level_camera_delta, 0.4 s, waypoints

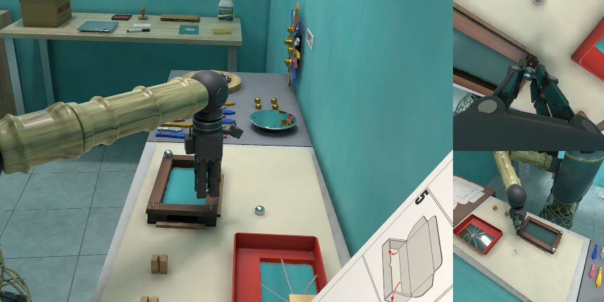R -25 579 961, 1 100 0, 20 0 -98, 21. Base. Camera 694, 2 45 89, 100 -3 0

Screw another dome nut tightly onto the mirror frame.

R509518498500494500495 B500500500
